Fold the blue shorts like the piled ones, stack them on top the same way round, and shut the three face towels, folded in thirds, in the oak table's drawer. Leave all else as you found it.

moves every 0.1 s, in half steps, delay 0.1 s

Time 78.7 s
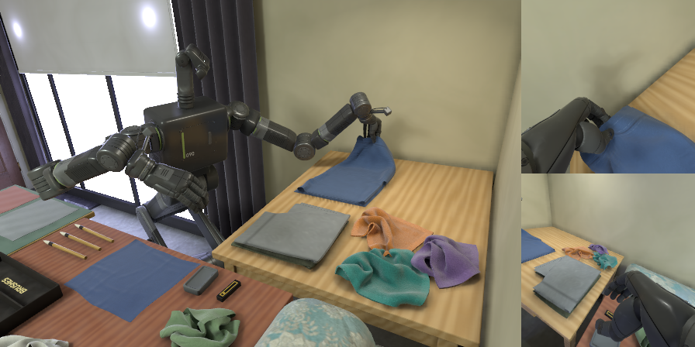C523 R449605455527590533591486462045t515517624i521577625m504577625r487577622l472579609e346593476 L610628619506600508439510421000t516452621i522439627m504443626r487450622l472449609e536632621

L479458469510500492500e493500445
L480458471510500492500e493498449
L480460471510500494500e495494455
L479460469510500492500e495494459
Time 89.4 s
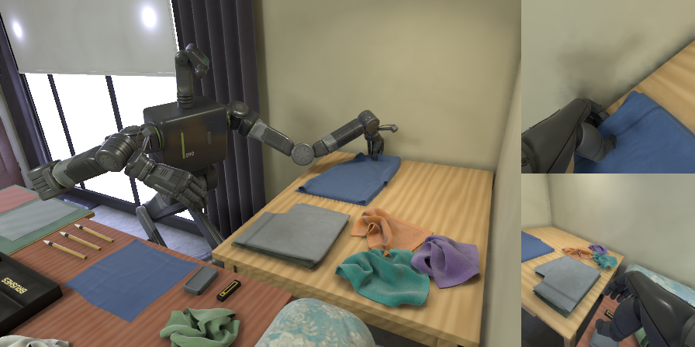C523 R449605455528590533591486462045t515517624i521577625m504577625r487577622l472579609e347593476 L618654630498600497445497416020t515467622i521432625m504431625r487430622l473428609e532634604

L497508497498502501500t500515502
Lt500513502i500501500m500501500
Lt500512502m500501500
hold
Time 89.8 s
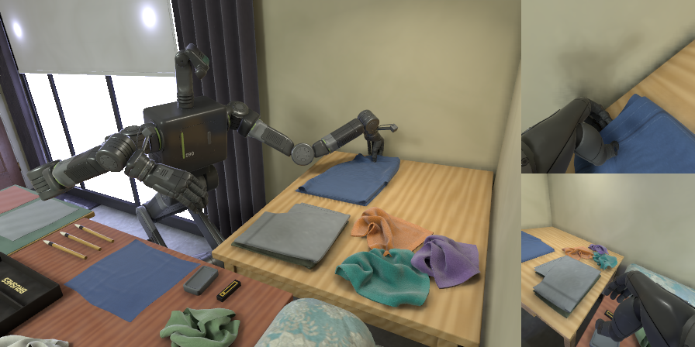C523 R449605455528590533591486462045t515517624i521577625m504577625r487577622l472579609e347593476 L618654630498600496445496417032t515477624i521430626m504430625r487430622l473428609e532634604

hold
L497510497501500502500t501507501
Lt501505501
Lt501502501i500502500m500502500r500502500l500501500
Lt501497500m500501500r500505500l500505500
L497510497t501488497i500507498m500503499r500507500l500507500
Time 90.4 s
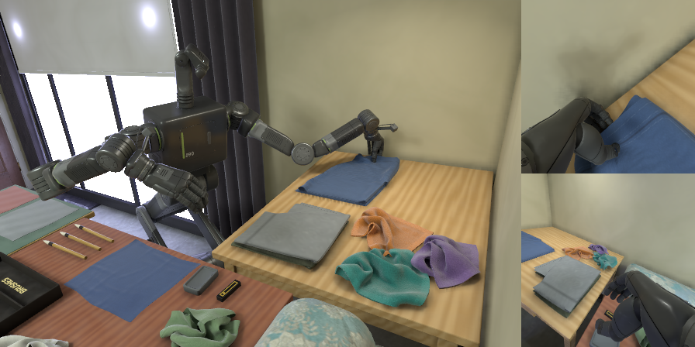C523 R449605455528590533591486462045t515517624i521577625m504577625r487577622l472579609e347593476 L618654630498600496445495417032t514478625i521431626m504431625r487431622l473428609e533633603

L496510495t501494500i500503500m500503500r500502500l500503500
L497510497500500500500t501490498i500504499m500502499r500503500l500503500
L497508497t501502501i500498501m500500501r500501500l500501500
L497508497498500501500t501498500i500503500m500504500r500503500l500503500
